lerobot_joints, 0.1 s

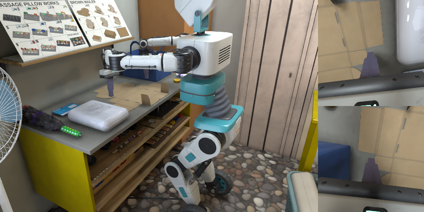R joints 87 25 -90 59 85 -90 31, 596 -223 66, -1 -7 -100, -4 100 -7, 0. L joints 87 24 -91 64 86 -90 43, 578 188 65, -2 7 -100, -4 100 7, 0. Torso joints 278. Base. Camera -456 1198 624, 50 -76 -42, -84 -55 -2
{"right_j1.pos": 87.0, "right_j2.pos": 25.1, "right_j3.pos": -90.0, "right_j4.pos": 58.7, "right_j5.pos": 85.4, "right_j6.pos": -90.3, "right_j7.pos": 31.3, "right_grip.pos": 0, "left_j1.pos": 87.4, "left_j2.pos": 23.8, "left_j3.pos": -91.0, "left_j4.pos": 64.0, "left_j5.pos": 86.4, "left_j6.pos": -90.4, "left_j7.pos": 42.8, "left_grip.pos": 0, "t1.pos": 278.2, "forward.pos": 0.0, "left.pos": 0.0, "turn_left.pos": 0.0}

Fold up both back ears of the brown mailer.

{"right_j1.pos": 86.2, "right_j2.pos": 21.0, "right_j3.pos": -91.0, "right_j4.pos": 51.5, "right_j5.pos": 83.7, "right_j6.pos": -88.7, "right_j7.pos": 28.5, "right_grip.pos": 0, "left_j1.pos": 86.8, "left_j2.pos": 20.5, "left_j3.pos": -92.6, "left_j4.pos": 58.2, "left_j5.pos": 84.6, "left_j6.pos": -89.1, "left_j7.pos": 40.6, "left_grip.pos": 0, "t1.pos": 283.4, "forward.pos": 0.0, "left.pos": 0.0, "turn_left.pos": 0.0}
